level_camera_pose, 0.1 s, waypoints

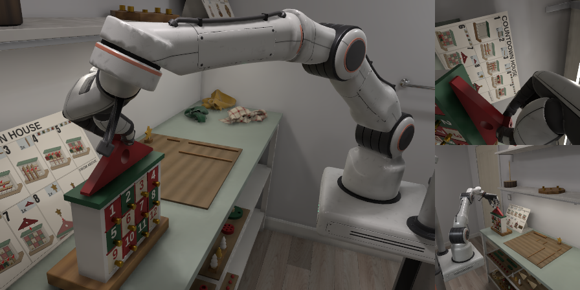R -183 256 635, 20 71 67, -95 -3 32, 4, tips 21 49 176, 22 84 178, 9 64 90, -14 60 79, -31 60 72. Base. Camera 1427, 3 38 92, 100 -7 0
R454564409520571567405497532004t500500500i500500500m500500500r500500500l500500500 B500500500

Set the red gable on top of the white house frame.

R454566409522570568405498533000t502518494i503482494l501500500
